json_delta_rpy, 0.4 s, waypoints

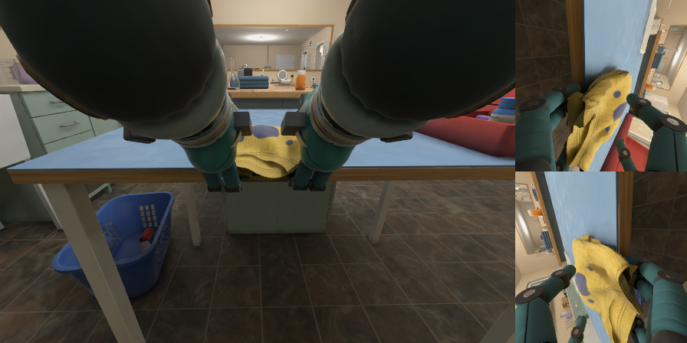R 495 -67 27, 86 4 -51, -51 2 -86, 67, tips 0 -46 145, 12 39 147, -12 37 146. L 491 42 28, 86 -5 -50, 50 2 86, 68, tips 0 46 145, 12 -37 146, -12 -42 147. Base. Head 0 24. Camera 186 0 129, 91 0 -41, 0 -100 0

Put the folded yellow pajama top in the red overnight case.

{"right": {"position": {"x": -2.6, "y": 0.1, "z": 0.0}, "rotation": {"roll": 0.3, "pitch": 0.5, "yaw": 0.4}, "grip": 0.42, "thumb": {"thumb_x": 0.0, "thumb_y": 7.4, "thumb_z": 0.0}, "index": {"index_x": 0.0, "index_y": -7.7, "index_z": 0.0}, "middle": {"middle_x": 0.0, "middle_y": -7.6, "middle_z": 0.0}}, "left": {"position": {"x": -3.6, "y": 0.1, "z": 0.0}, "rotation": {"roll": 0.0, "pitch": 0.3, "yaw": 0.0}, "grip": 0.43, "thumb": {"thumb_x": 0.0, "thumb_y": -7.4, "thumb_z": 0.0}, "index": {"index_x": 0.0, "index_y": 7.6, "index_z": 0.0}, "middle": {"middle_x": 0.0, "middle_y": 7.7, "middle_z": 0.0}}, "base": {"forward": -0.1, "left": 0.0, "turn_left": 0.0}, "head": {"pan": -0.1, "tilt": -0.1}}
